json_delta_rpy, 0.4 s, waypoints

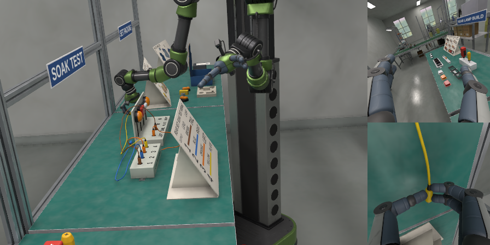R 226 -645 842, 5 -34 -94, 61 -73 30, 5, tips 0 -11 127, 12 12 130, -12 11 131. L 572 463 1277, 81 58 -7, 50 -75 -43, 126, tips 0 75 145, 12 -74 147, -12 -74 147. Base. Camera 1466 1337 1556, -60 -73 -32, -75 66 -9

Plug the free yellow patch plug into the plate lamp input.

{"right": {"position": {"x": 14.2, "y": 10.5, "z": 4.9}, "grip": 0.00, "thumb": {"thumb_x": 0.0, "thumb_y": 10.3, "thumb_z": -5.4}, "index": {"index_x": 0.0, "index_y": -10.9, "index_z": -6.1}, "middle": {"middle_x": 0.0, "middle_y": -12.0, "middle_z": -8.0}}, "left": {"position": {"x": -0.3, "y": -0.1, "z": 0.2}, "rotation": {"roll": -0.3, "pitch": 0.1, "yaw": -0.1}}, "base": {"forward": 0.2, "left": -0.8, "turn_left": 0.0}}
